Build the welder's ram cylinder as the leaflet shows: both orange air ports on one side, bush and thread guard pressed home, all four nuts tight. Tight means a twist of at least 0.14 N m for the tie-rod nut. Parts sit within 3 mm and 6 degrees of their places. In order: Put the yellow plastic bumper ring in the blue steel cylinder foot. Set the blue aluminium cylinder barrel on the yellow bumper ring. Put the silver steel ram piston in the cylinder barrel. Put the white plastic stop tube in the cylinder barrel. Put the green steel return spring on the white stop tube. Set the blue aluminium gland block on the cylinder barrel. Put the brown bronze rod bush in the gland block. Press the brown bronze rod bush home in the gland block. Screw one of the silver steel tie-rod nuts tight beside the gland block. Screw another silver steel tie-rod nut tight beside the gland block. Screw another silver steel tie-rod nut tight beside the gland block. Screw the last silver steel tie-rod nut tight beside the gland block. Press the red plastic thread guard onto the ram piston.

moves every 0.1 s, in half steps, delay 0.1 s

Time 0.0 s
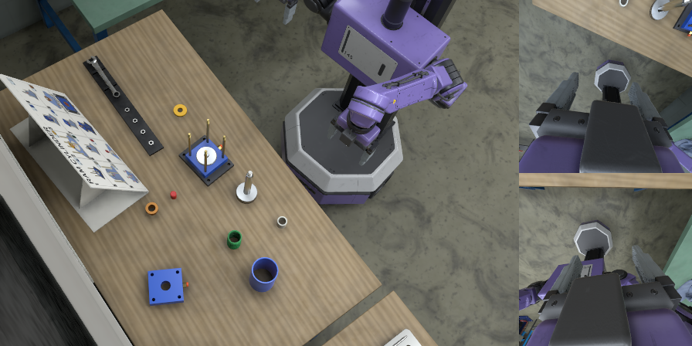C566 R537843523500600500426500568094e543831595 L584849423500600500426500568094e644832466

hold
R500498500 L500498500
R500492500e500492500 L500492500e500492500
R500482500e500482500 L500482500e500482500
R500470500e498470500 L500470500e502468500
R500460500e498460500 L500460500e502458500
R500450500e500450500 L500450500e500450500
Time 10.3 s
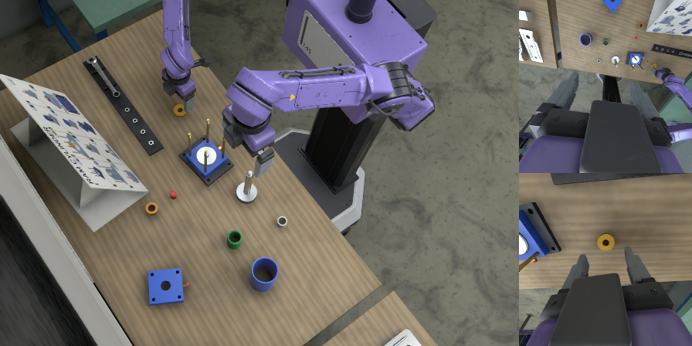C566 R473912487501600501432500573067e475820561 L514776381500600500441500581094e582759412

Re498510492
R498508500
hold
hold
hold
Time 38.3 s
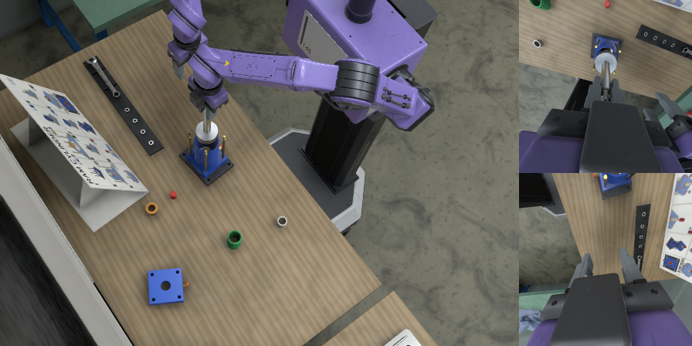C566 R480861483500600500423500437052e478810567 L494854445500600501431500573019e568768419

L502536500
L504516500
hold
hold
hold
hold
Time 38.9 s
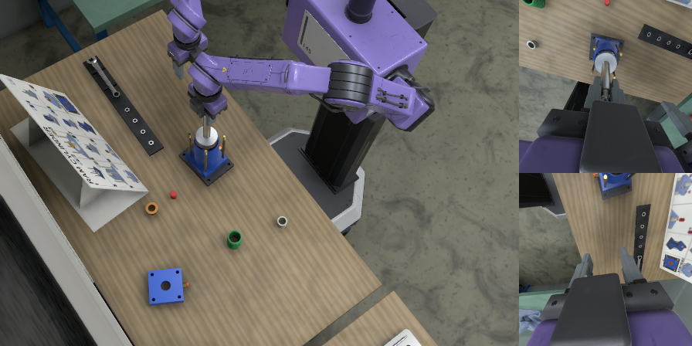C566 R480861483500600500423500437052e478810567 L494859445500600500431500573019e566769419

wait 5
L500498500
L502502500
L502506500
L502508500
L502510502
L502510502
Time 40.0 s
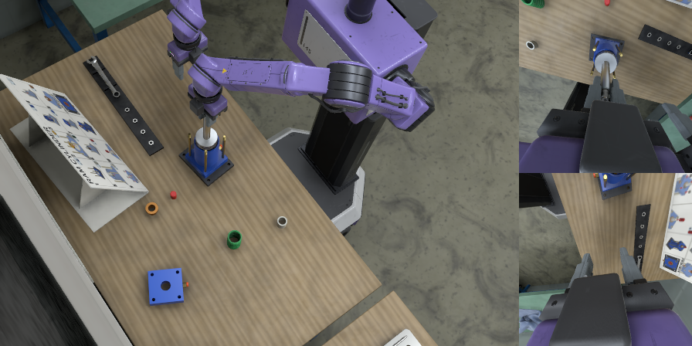C566 R480861483500600500423500437052e478810567 L494860445500600500431500573019e566769419

L502510502e494508494
L502508500
L502508500
hold
hold
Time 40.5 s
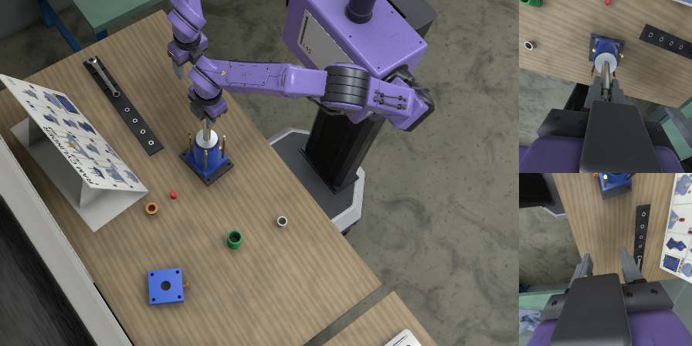C566 R480861483500600500423500437052e478810567 L494863445500600501431500573019e565771418

hold
hold
L502514500
L502532500
L502556500
L500568500
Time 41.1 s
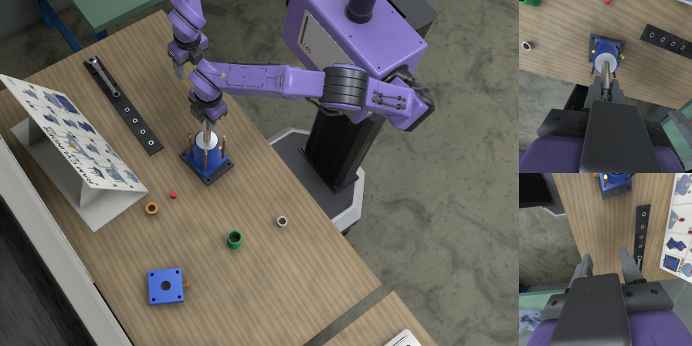C566 R481861483500600500423500437052e478810567 L495867445500600500431500573019e563772418

L500574500
L500570500
L502556500
L502540500
L502522500
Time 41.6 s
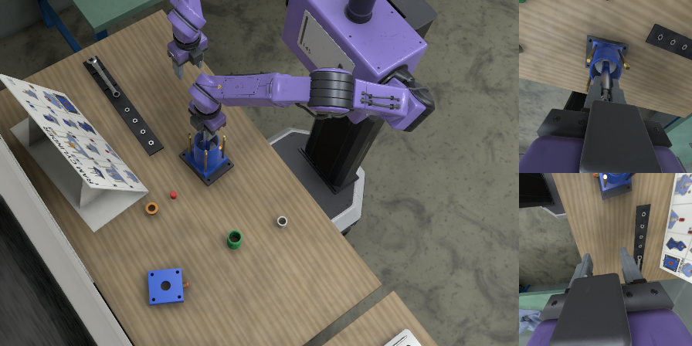C566 R480861483500600500423500437052e478810567 L494881445500600500431500573019e558778420

hold
hold
L502498500
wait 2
L502500500500500498521
hold
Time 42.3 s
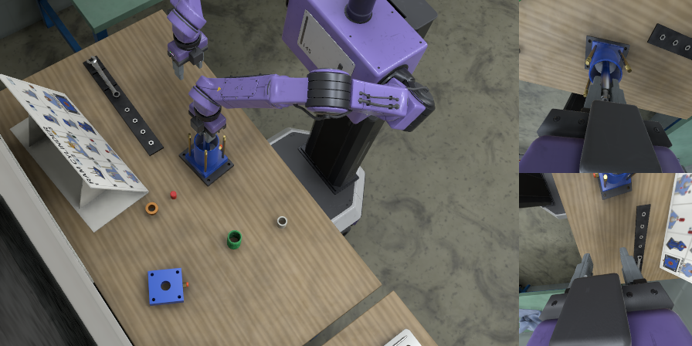C566 R480861483500600500423500437052e478810567 L494883445500600500431500573019e558779420

hold
L500500500500500500500
hold
L500500500
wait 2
L500476500e508490492
L502448500e519478491
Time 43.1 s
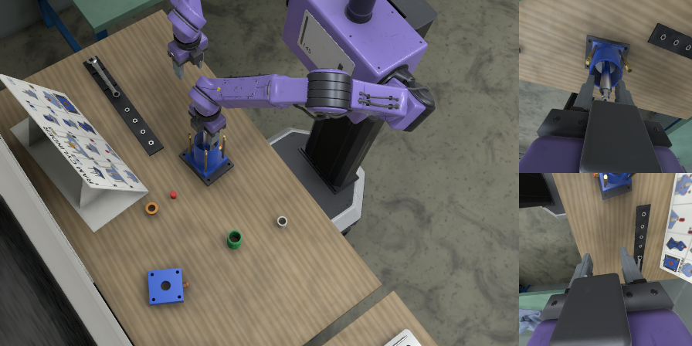C566 R480861483500600500423500437052e478810567 L495882445501600500431500573040e558779420

L504418496e533464488
L510408493e541456488
L527428478e545458481
L546462463500500500503e548464471
L569510442e549472457
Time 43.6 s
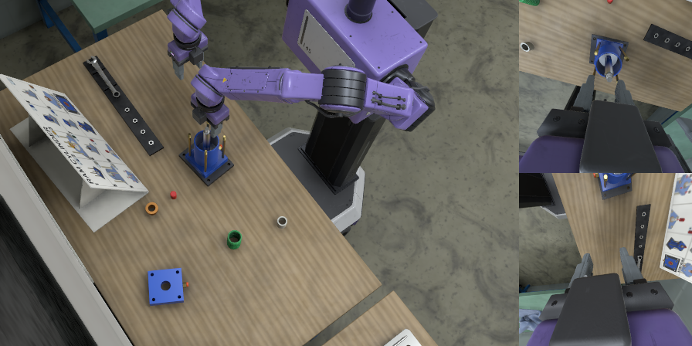C566 R481861483500600500423500437052e478810567 L498868442500600500431500573043e566771416

L586544425e547480449
L599566417e545488444
L603576414500502500505e545494446
L605578414e543500448
L607578414e541502452
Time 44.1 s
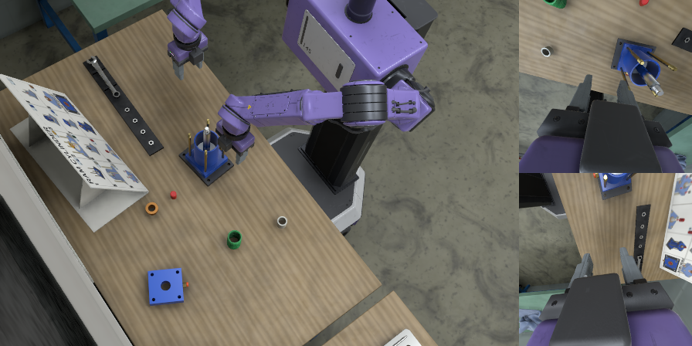C566 R481861483500600500423500437052e478810567 L516880426500600500432499573048e575768405

L607576414e537506454
L607576414498500498504e533510456
L605576414
L605578414
L599582419
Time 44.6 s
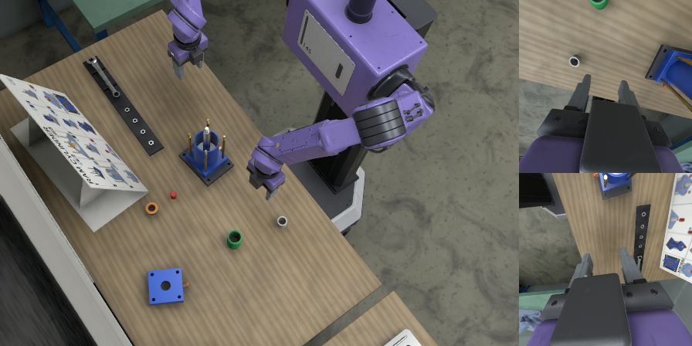C566 R481861483500600500423500437052e478810567 L538895407500600500432500573052e582770396

L588586429
L563582449
L538572470e462538492
L517548487
L506524494
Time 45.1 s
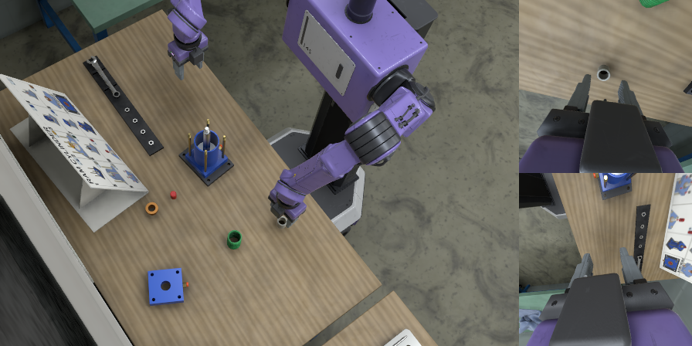C566 R481861483500600500423500437052e478810567 L550911397500600500432500573052e577777392

hold
hold
hold
hold
hold
hold
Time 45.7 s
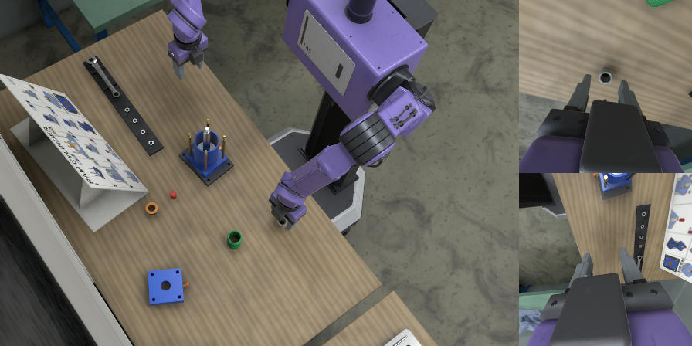C566 R480861483500600500423500437052e478810567 L550912397500600500432500573052e577778392

hold
L500514500
L500530500
L500542500
L500540500
L500528500
